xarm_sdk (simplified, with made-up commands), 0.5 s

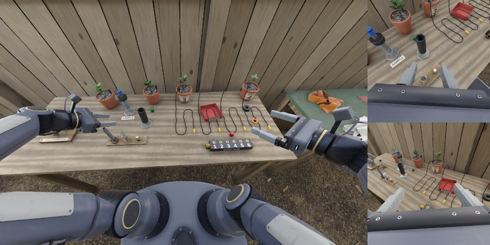R 298 -284 352, 75 56 -36, 60 -80 1, 110. L 405 336 242, 56 -46 -68, -69 -72 -7, 50. Base. Head -1 52. Camera 45 0 683, 61 -1 -79, -1 -100 0
right.set_servo_cartesian([298.5, -284.0, 352.0, 178.0, -69.2, 38.6])
right.set_gripper_position(850)
left.set_servo_cartesian([405.3, 336.0, 242.1, -173.9, -46.5, -48.0])
left.set_gripper_position(386)
base.move(0.0, 0.0, 0.0)
head.move(-0.8, 52.4)

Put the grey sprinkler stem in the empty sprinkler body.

right.set_servo_cartesian([298.6, -283.9, 352.0, 178.0, -69.2, 38.6])
left.set_servo_cartesian([394.5, 418.2, 195.7, -179.6, -34.8, -26.5])
left.set_gripper_position(354)
